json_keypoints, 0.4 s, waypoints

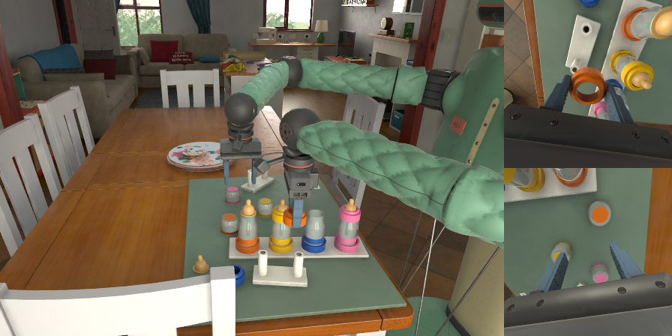R 810 -71 935, 1 1 -100, 100 -3 1, 67. L 720 170 952, 0 0 -100, -16 -99 0, 52. Base. Camera 959 869 1393, -17 -90 -40, -98 19 1
{"right": {"points": [809.0, -71.3, 1054.8, 766.5, -69.4, 934.4, 853.6, -71.7, 935.2]}, "left": {"points": [720.7, 170.0, 1072.3, 714.6, 134.1, 952.4, 726.4, 205.6, 952.3]}, "base": [0.0, 0.0, 0.000]}

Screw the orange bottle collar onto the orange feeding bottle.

{"right": {"points": [810.5, -163.0, 1004.5, 769.1, -173.5, 884.2, 853.1, -150.5, 884.9]}, "left": {"points": [779.9, 99.9, 1096.8, 784.6, 67.8, 976.9, 774.7, 131.0, 976.7]}}
